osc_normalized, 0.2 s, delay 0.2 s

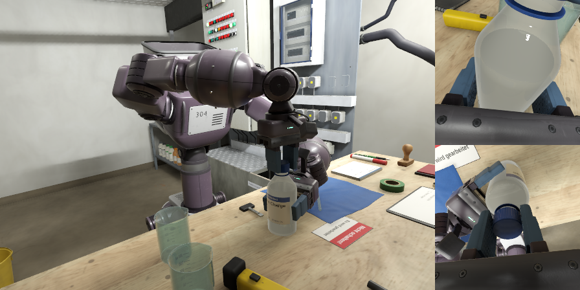R 799 -180 165, 1 -1 -100, -15 -99 1, 33. L 799 -182 61, 23 -96 -18, -97 -23 0, 64. Camera 1182 -594 361, -81 52 -25, 56 83 -7

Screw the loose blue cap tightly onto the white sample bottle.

[-0.001, -0.002, -0.002, -0.001, -0.014, -0.643, 0.51, 0.000, -0.001, 0.000, 0.000, 0.000, 0.000, -0.19]
